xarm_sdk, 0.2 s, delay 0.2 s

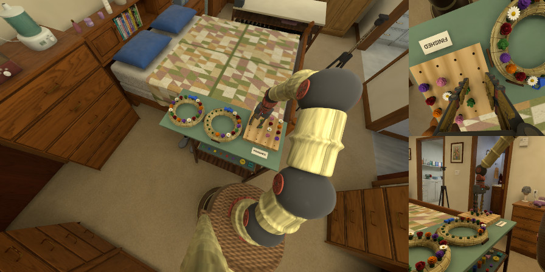R 615 -3 906, -1 1 -100, 41 91 0, 42. Base. Camera 40 208 1717, 43 12 -89, 26 -97 0
arm.set_servo_cartesian([615.0, -2.5, 905.9, 179.9, -0.8, 155.5])
arm.set_gripper_position(271)
base.move(0.0, 0.0, 0.0)

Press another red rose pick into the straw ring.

arm.set_servo_cartesian([662.9, -92.7, 904.5, 180.0, 0.0, 167.0])
base.move(-0.1, -0.1, 0.0)
